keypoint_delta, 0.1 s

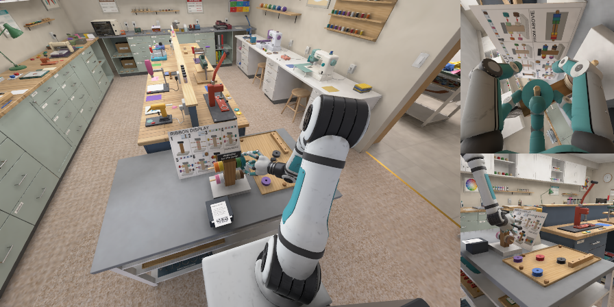R 77 648 582, -76 32 57, -48 31 -82, 57, tips 0 -53 147, 50 -17 147, 21 29 148, 13 -17 94, -33 -10 148. Base. Camera 844, 0 71 70, 100 0 0

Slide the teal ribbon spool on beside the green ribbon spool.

R496500499493505487507496511t500500500i500500500m495495498r500500500l506503498 B500500500
